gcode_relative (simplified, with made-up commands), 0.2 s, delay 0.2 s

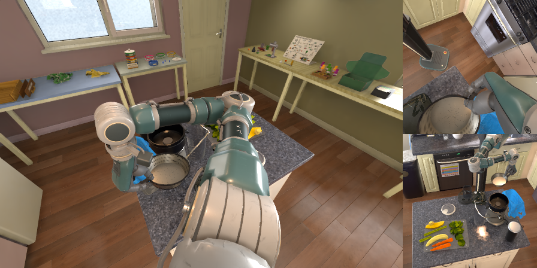R 301 -299 295, -23 -48 -85, 37 76 -53, 0, tips 15 39 124, 24 52 125, 6 53 124, -10 42 56, -22 42 51. Base. Head -74 42. Camera 75 -86 728, 20 -71 -67, -96 -28 0

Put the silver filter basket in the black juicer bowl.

G91 G1 X9.4 Y-28.9 Z21.3 A0.0 B-0.6 C5.2 S0.0
